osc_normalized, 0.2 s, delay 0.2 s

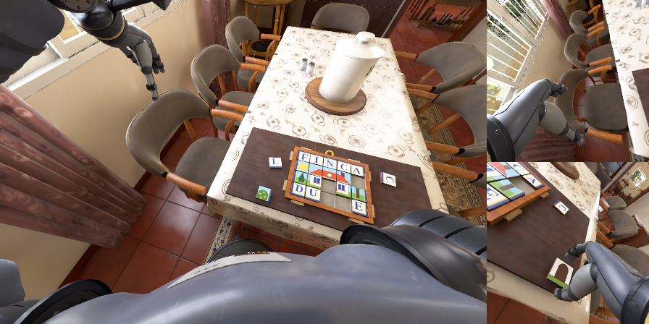R 60 -657 45, 0 0 -100, 87 -49 0, 70, tips 15 4 124, 23 89 126, 7 89 125, -10 40 66, -21 39 60. L 539 131 420, 0 0 -100, -100 0 0, 96, tips 15 12 123, 21 -106 124, 4 -106 125, -13 -107 122, -28 -104 102. Base. Camera 118 -12 653, 53 -10 -84, -18 -98 0

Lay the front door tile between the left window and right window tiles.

[0.005, -0.002, -0.033, 0.001, 0.000, -0.015, -0.32, 0.000, 0.028, 0.000, 0.000, -0.023, 0.000, 0.000, -0.032, 0.000, 0.000, 0.000, 0.000, 0.000, 0.000, 0.000, 0.000, 0.000, 0.000, 0.000, 0.000, 0.000, -1.00, 0.000, 0.000, 0.000, 0.000, 0.000, 0.000, 0.000, 0.000, 0.000, 0.000, 0.000, 0.000, 0.000, 0.000, 0.000, 0.000, 0.000, 0.000]
